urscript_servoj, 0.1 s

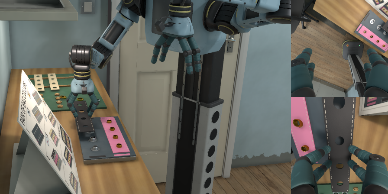R joints 27 19 -37 100 32 -110 73, 441 -126 932, -1 -1 -100, 85 -53 -1, 36, tips 19 -26 130, 19 26 131, -19 27 130, -19 -26 131. L joints 126 65 -110 109 108 -98 133, 431 290 1209, 0 0 -100, 0 -100 0, 112, tips 19 66 131, 19 -66 131, -19 -66 131, -19 66 131. Torso joints 816. Base. Camera 1281 969 1494, -69 -64 -34, -69 72 5
servoj([0.4655, 0.3260, -0.6528, 1.7421, 0.5577, -1.9148, 1.2750]) # right
rq_move(173) # right
set_thumb([0.019, -0.026, 0.130]) # right
set_index([0.019, 0.026, 0.131]) # right
set_middle([-0.019, 0.027, 0.130]) # right
set_ring([-0.019, -0.026, 0.131]) # right
servoj([2.2069, 1.1291, -1.9170, 1.8981, 1.8934, -1.7085, 2.3163]) # left
rq_move(0) # left
set_thumb([0.019, 0.066, 0.131]) # left
set_index([0.019, -0.066, 0.131]) # left
set_middle([-0.019, -0.066, 0.131]) # left
set_ring([-0.019, 0.066, 0.131]) # left
set_torso([0.816])
set_base([0.000, 0.000, 0.0000])

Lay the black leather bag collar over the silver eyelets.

servoj([0.5946, 0.1115, -0.7463, 1.4825, 0.4825, -1.8497, 1.3135]) # right
rq_move(206) # right
set_thumb([0.019, -0.011, 0.126]) # right
set_index([0.019, 0.002, 0.122]) # right
set_middle([-0.019, 0.003, 0.122]) # right
set_ring([-0.019, -0.003, 0.123]) # right
servoj([2.2072, 1.1308, -1.9167, 1.8993, 1.8947, -1.7087, 2.3165]) # left
set_base([0.000, 0.000, -0.0002])
